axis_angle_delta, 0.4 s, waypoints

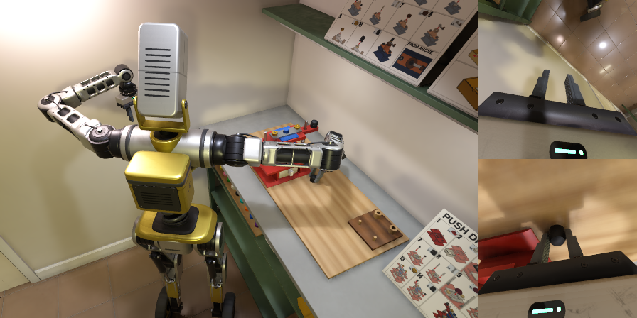R 302 -547 34, -13 23 -96, -87 -50 0, 31. L 389 279 244, -1 0 -100, -87 50 1, 32. Base. Camera -680 -305 987, 74 8 -66, 11 -99 0

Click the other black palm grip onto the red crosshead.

right position: 0.0 -0.1 5.2; rotation: 0.03 0.05 1.00 1.6; gripper: 2.1
base: 0.0 0.0 0.0
